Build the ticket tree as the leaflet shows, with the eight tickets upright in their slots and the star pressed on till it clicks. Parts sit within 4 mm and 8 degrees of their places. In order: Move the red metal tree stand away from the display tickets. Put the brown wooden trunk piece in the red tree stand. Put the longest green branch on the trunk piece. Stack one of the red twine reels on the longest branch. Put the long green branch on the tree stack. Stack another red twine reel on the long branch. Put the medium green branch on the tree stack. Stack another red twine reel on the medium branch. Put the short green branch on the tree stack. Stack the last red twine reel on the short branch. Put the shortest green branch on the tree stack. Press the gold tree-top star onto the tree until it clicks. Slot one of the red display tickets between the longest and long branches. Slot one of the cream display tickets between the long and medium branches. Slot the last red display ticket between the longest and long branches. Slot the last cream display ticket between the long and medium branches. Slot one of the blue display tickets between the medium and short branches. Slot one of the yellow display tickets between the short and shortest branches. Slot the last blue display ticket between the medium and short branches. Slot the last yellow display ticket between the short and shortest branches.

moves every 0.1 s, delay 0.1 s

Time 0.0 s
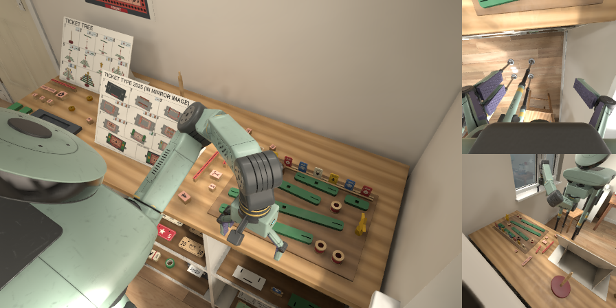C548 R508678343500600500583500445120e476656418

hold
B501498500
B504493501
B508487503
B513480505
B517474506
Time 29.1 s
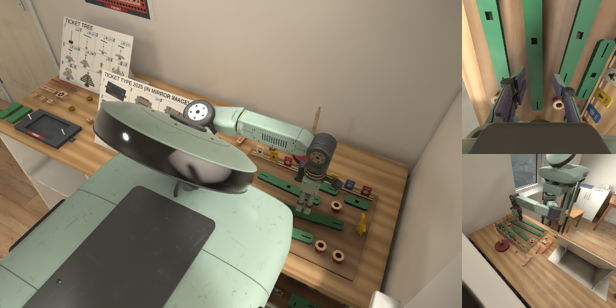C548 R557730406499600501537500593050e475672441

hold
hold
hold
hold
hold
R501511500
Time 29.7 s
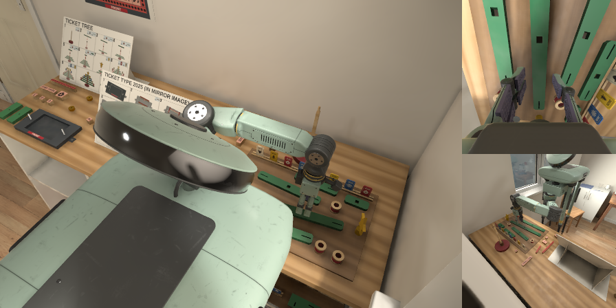C548 R557731405500600500537500593050e474672441

R501521500
R500524500
R500522500
R500516500500501499500
R500511500
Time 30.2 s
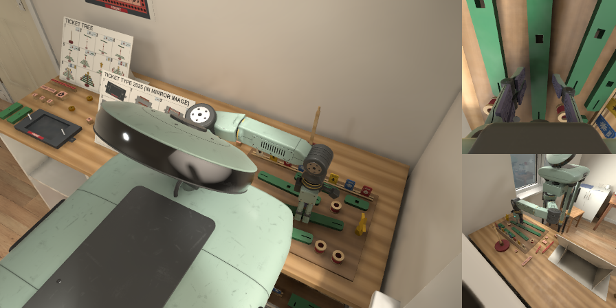C548 R557741405500600500537500593050e475677442

R500505500
hold
hold
R500500500500500500470
hold
hold
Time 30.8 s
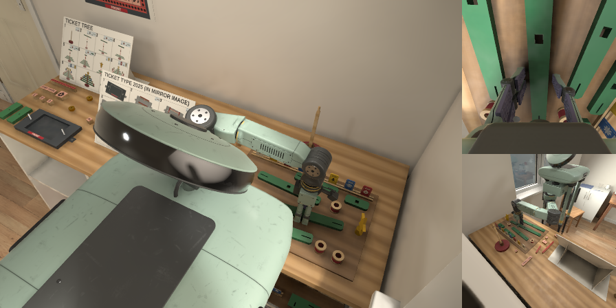C548 R557743405500600500537500593046e475678442

hold
hold
hold
hold
hold
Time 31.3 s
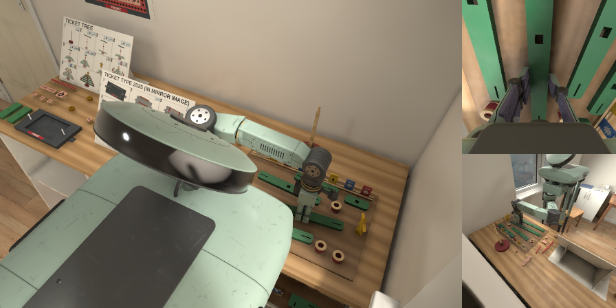C548 R557743405500600500537500593033e475678442

hold
hold
R500486500
R501471502
R505463509
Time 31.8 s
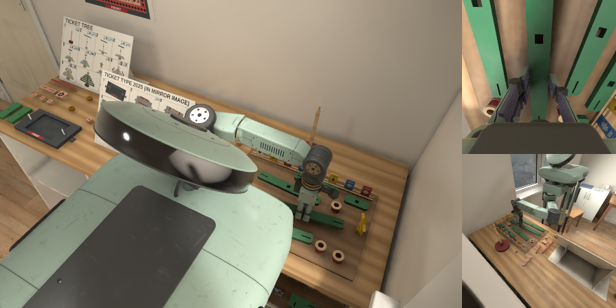C548 R558736406501600500538500593033e474675442

R509461517
R515461526500501500500
R518463532500502500500
R520465535500502500500
R521466535501502500500
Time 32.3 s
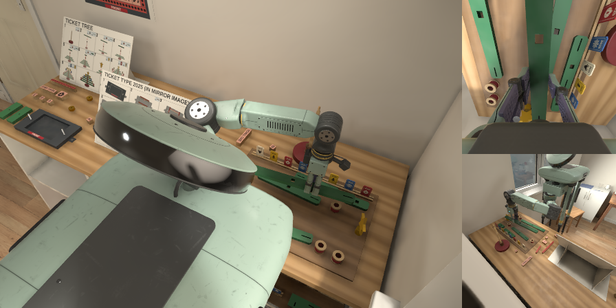C548 R566716420500600499540501592033e478668440

R520466535501502500500
R520465536501502500500
R520467535501502500500
R521466537501502500500
R521466536501502500500
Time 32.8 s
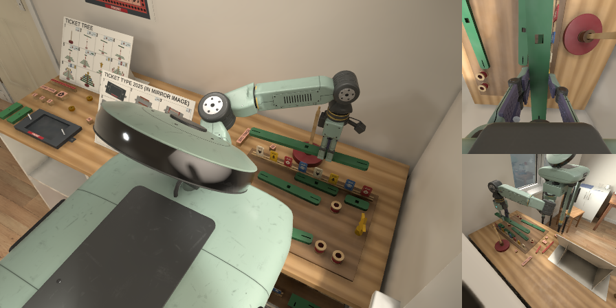C548 R577697440500600499543501590033e490662438

R521466536502502500500
R521467535502502500500
R519471533501502500500
R516480528
R512490521502501500500
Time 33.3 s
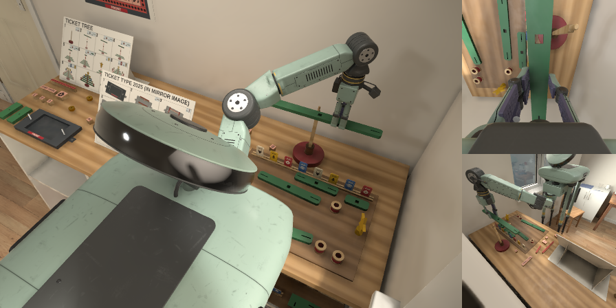C548 R587681457500600498547501588033e508656433

R506497512
hold
R500500501
hold
hold
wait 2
